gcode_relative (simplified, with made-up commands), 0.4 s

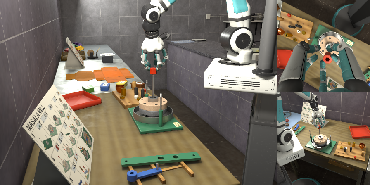R 415 120 1121, 3 -29 -96, -11 95 -29, 43, tips 0 -28 146, 25 -8 145, 20 22 146, -20 23 147, -24 -8 145. Base. Camera 12 1288 1375, 37 -88 -30, -93 -38 -1

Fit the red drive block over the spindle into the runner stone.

G91 G1 X0.1 Y0.1 Z-10.8 A0.0 B0.0 C0.0 S27.9
